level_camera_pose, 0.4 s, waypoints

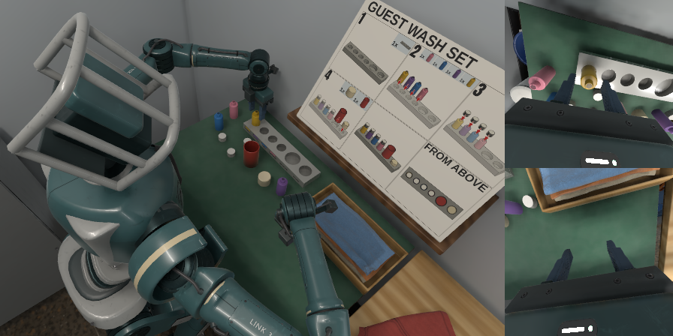R 142 806 357, 13 99 11, 62 0 -79, 64. L 46 855 864, 1 100 -1, 61 -1 -80, 47. Base. Camera 939, 3 81 59, 100 -4 0
R535702339513599511562500421064 L512714466501600499561499420047 B500500500

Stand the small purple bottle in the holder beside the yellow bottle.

L512708466500600500561500421047
